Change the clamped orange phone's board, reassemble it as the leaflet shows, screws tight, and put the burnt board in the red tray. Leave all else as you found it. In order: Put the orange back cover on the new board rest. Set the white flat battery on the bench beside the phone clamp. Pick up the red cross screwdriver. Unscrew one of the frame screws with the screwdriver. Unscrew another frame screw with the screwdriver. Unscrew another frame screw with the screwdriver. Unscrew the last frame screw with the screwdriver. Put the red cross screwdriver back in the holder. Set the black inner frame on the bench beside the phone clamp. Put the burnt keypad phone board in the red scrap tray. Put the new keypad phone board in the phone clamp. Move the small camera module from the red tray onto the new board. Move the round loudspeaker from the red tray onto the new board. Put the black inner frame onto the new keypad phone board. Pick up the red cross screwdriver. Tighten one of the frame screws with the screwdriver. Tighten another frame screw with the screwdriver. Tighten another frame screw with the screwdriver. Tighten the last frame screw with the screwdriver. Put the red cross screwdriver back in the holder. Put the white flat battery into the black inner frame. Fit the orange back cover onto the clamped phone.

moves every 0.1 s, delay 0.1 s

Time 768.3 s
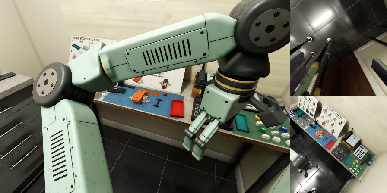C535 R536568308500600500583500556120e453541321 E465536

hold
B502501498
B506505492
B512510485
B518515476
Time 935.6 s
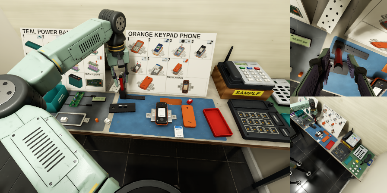C545 R470600383500600500595500530033e428554304 E504545

R502475498500501500526
R510475494500502500500
R519481488500504500500
R530491480500507500500
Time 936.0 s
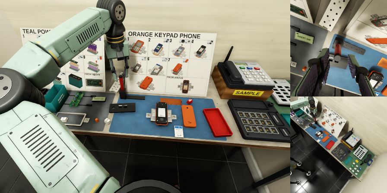C545 R472591381500600500596500529040e429550304 E504545

R537501474500510500500
R543508470500511500500
R545513469500511499500
R545516469500511499500
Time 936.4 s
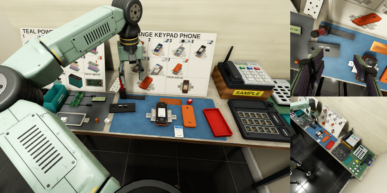C545 R486590371499600500599501516059e430548304 E504545

R545517469499512499500
R544518471499511500500e508502511
R541521473499510499500e509502512
R533524478500508499500e508506512
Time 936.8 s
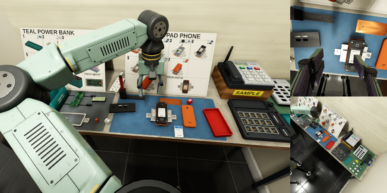C545 R505597358499600500600501500059e432550307 E504545

R525527483500507499500
R514528490
R506526496
R501519499
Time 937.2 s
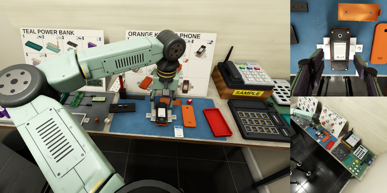C545 R515609351500600500600500491059e434554312 E504545

R500512500
hold
R500502500
hold
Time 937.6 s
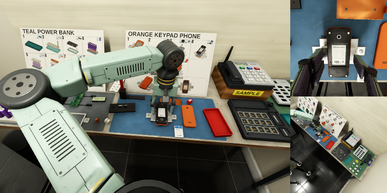C545 R515614351500600500600500491060e434556312 E504545

R500500500
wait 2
R500503500
R500506500
R500508500
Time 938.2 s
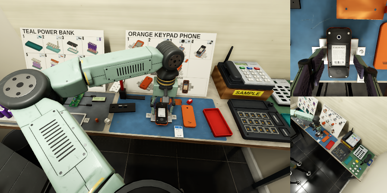C545 R515615351500600500600500491059e433556312 E504545

R500508500
R500507500
R500504500
R500502500
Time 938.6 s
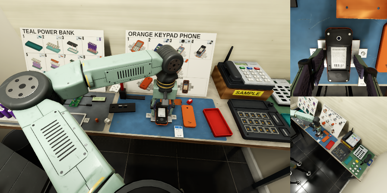C545 R515618351500600500600500491060e433558312 E504545

hold
hold
hold
R500500500499501500475
hold
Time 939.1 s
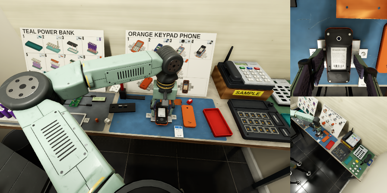C545 R515618351500600500600500490059e433558312 E504545

R500500500500500500500
hold
hold
hold
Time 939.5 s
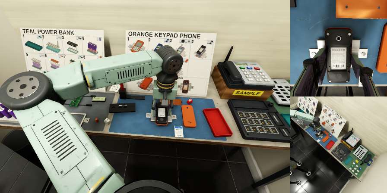C545 R515618351500600500600500490048e433558312 E504545

hold
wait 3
R500498500
R500496500
R500491500
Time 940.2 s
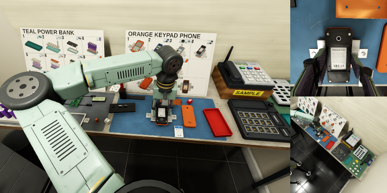C545 R515618351500600500600500490047e433558312 E504545

R500487500
R497484499500496500500
R492482497500491500500
R481483494500481500500
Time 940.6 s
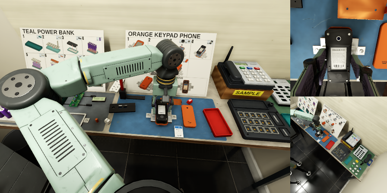C545 R514611350500600500600500496048e433554310 E504545

R471488490499471500500
R464494488499462500500
R461499486499459500500
R461504486500459501500
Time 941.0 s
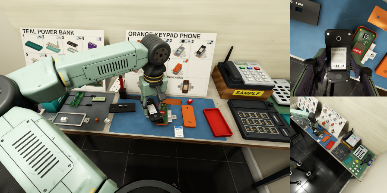C545 R500608346500600500590500544048e424550297 E504545

R463509486500460501500e483491461
R471516489499469500500e487496469
R480522493499479500500
R490526497500490500500
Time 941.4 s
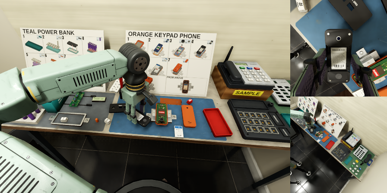C545 R489612342501600500563500578048e419548285 E504545

R496528499
R500523500
R501516500
R501508500500500500500
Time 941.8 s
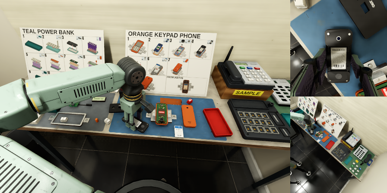C545 R487623341500600500558500581048e417552284 E504545

R500504500
hold
hold
R500500500500500500510
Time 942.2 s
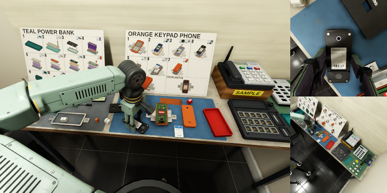C545 R487624341500600500558500581048e417553285 E504545

R500500500500500500509
hold
hold
hold
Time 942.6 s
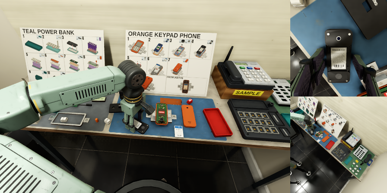C545 R487624341500600500558500581057e417553285 E504545

hold
R500495500
R500489500
R500479500
R502472501499502500479
R509470503497509499500
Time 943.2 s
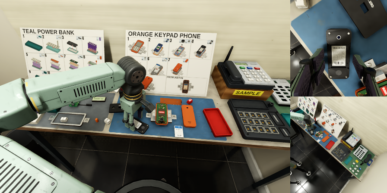C545 R487620341500600500558500581057e417551284 E504545

R518474505495517498500
R529481508491529497500
R538488510488539496500
R544495512485545498500
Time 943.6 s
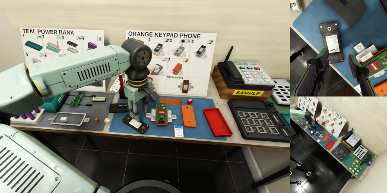C545 R496608344502599490581504559036e425550298 E504545

R545500512485545500500
R539506511487539501500e548504553
R530510508490530502500e541494536
R516511505495518502500e526492519
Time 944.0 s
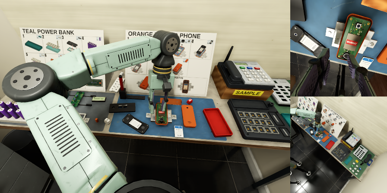C545 R513609348490595471599511501036e444552320 E504545

R506509502499507501500
hold
hold
R500500500
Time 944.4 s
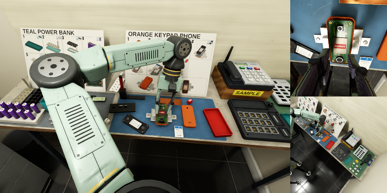C545 R516612349485594470599512490036e447552322 E504545

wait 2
R500501500
R500502500
R500504500
R500505500
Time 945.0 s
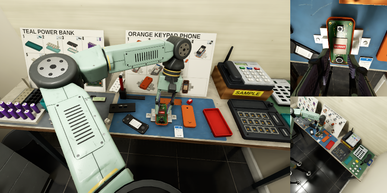C545 R516613349486594470599512491036e446552322 E504545

R500506499
R500506499
R500506500
R500505500
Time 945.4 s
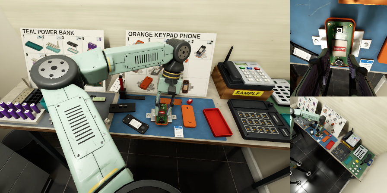C545 R516615349486594470599512491036e446553322 E504545

R500504500
R500504500
R500503500
R500500500
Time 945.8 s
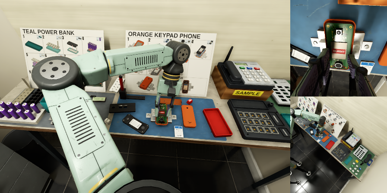C545 R516617349486594470599512491036e446554322 E504545

hold
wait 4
R500502500
R500503500
hold
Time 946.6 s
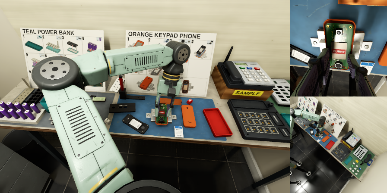C545 R516617349486594470599512491036e446554322 E504545

R500503500500500500491
hold
hold
hold
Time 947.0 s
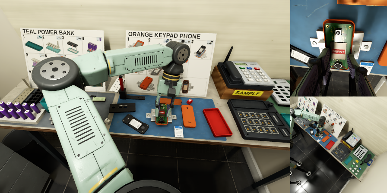C545 R516617349486595471599511491032e446555322 E504545

hold
hold
hold
R500503500500500500496
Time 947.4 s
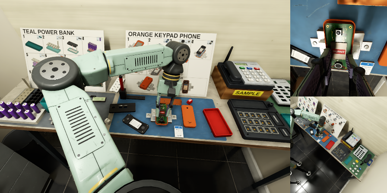C545 R516617349486595471599512491029e446554322 E504545

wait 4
R500501500
R500500500
R500499500
R500497500
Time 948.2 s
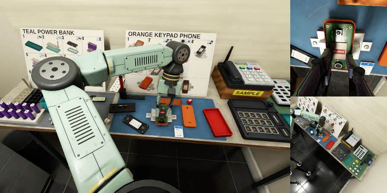C545 R516617349486595471599512491029e446554322 E504545

R500493500
R502489500
R509484499500499500500
R519480498499498500500
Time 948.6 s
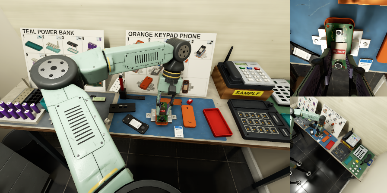C545 R517613349486595471599512491029e446553322 E504545

R532483496499498500500
R542489495500497500500
R548494495500497500500
R549498494500496500500e535495516
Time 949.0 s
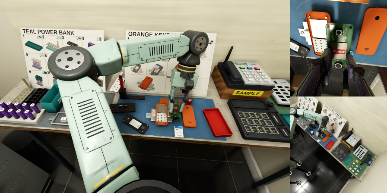C545 R533607346487594469599512495029e459550328 E504545

R551500494500496499500
R552501493500496499500
R551501494500496499500
R551503494501496500500
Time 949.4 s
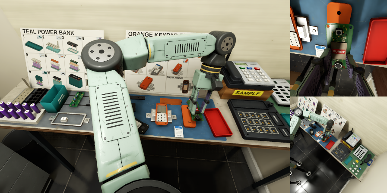C545 R552607344489594468599512500029e471549333 E504545

R548506495501496500500
R544511495500496499500e536504507
R535516496500497499500
R524519497
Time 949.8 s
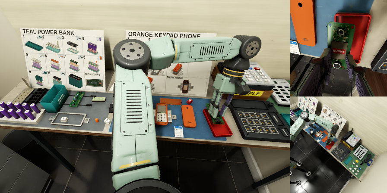C545 R571610341490594468599512505028e488551337 E504545

R511518499
R503513500
R500507500
R500502500
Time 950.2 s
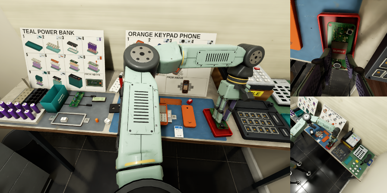C545 R576617341490594468599512506028e494554339 E504545

hold
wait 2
R500501500500499500500
R499502499
R499505498
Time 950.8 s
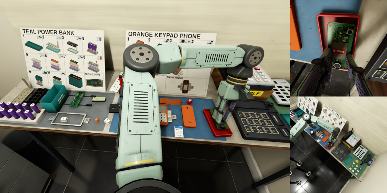C545 R576617341491594468599512507028e494554339 E504545

R499507498
R500509499
R500510500
R500509500
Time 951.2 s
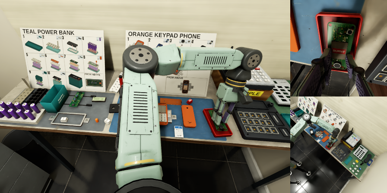C545 R576619340491594468599512507028e493556339 E504545

R500507500
R500504500
R500503500
hold
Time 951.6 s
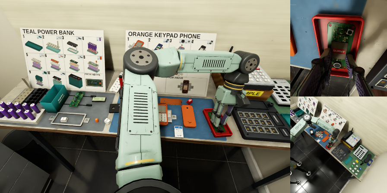C545 R576622340491594468599512507028e493557340 E504545

hold
R500500500
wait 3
R500500500500500500509
hold
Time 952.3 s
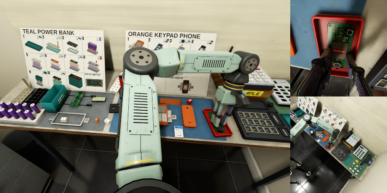C545 R576622340491594468599512507028e493557340 E504545

hold
hold
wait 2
R500500500500500500489
hold
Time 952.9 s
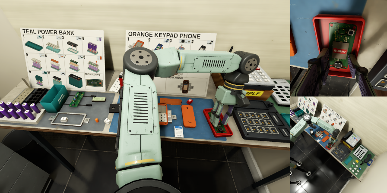C545 R576622340491594468599512507037e493557340 E504545

hold
hold
hold
hold
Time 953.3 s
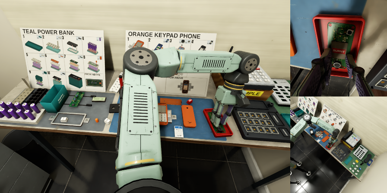C545 R576622340491594468599512507028e493557340 E504545

R500501500500499500500
R500501499500498500500
R500501499500496500500
R500502499500496500500
R500502499500496500500
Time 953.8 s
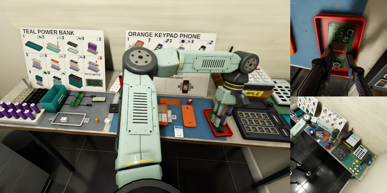C545 R576622340492594468599512510027e493557339 E504545

R500502498500496500500
R499502498500496500500
R499502499500497500500
hold
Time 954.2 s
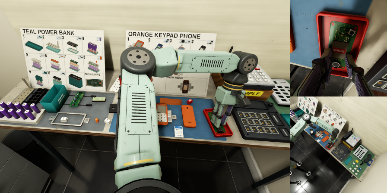C545 R576622340494595468598511515026e491557339 E504545

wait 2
R500501500
R500500500499500500504
R500499500
R500498500500500500507
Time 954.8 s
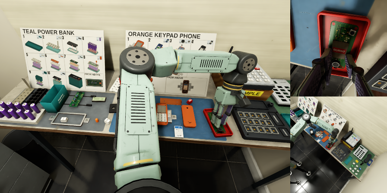C545 R576622340495595468598511517026e491557339 E504545

R500498500
hold
hold
E498500
E482495
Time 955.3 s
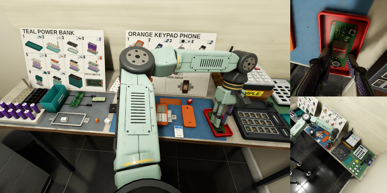C545 R575622340495595468598511517033e491556339 E504545

E452485
E417474
E390466
E379463
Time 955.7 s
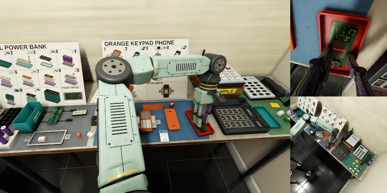C540 R544623356503595468590511542033e463558333 E488540

E389466
E418475
hold
hold
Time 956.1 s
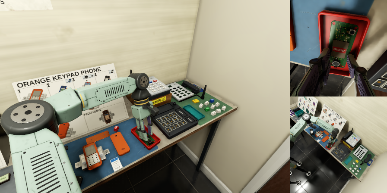C534 R495625364515595471568511572033e428560313 E467534

hold
hold
hold
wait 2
R500498500
